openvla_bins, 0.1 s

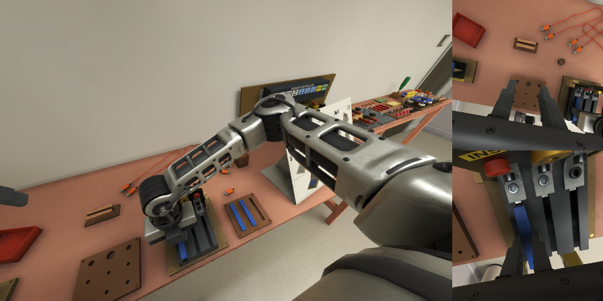R -130 246 425, 0 77 64, 91 -27 31, 14. L -370 88 246, -16 48 86, 91 -27 31, 34. Base. Camera 537, 0 -77 -64

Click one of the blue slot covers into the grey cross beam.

128 129 128 128 128 128 19 128 128 128 128 128 128 79 128 128 128
